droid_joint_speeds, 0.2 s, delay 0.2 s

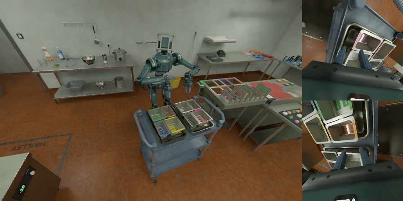R joints 69 56 -68 120 59 -91 -19, 475 -242 1041, 41 -8 -91, -89 18 -41, 40. L joints 74 25 -78 102 58 -88 -18, 506 47 1018, 37 -8 -93, 93 -1 37, 39. Torso joints 471. Base. Camera 1259 -1013 1882, -63 43 -64, 54 84 3

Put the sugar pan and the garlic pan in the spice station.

[0.00, 0.00, 0.00, 0.00, 0.00, 0.00, 0.00, 0.64, 0.01, -0.02, -0.01, -0.05, 0.00, 0.02, -0.12, 0.64, 0.001, 0.000, 0.000, 0.00]
